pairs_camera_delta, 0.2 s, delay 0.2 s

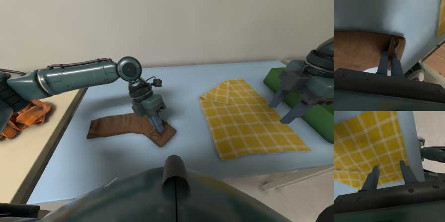R 315 0 339, -1 69 72, -5 72 -69, 50. L -27 59 422, 35 83 43, 66 10 -74, 9. Base. Head 3 47. Camera 1177, 0 -68 -73

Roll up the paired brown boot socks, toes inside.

L: position x=-4 y=-12 z=-6 rotation rx=+4.3 ry=-3.5 rz=+3.2 grip=+37
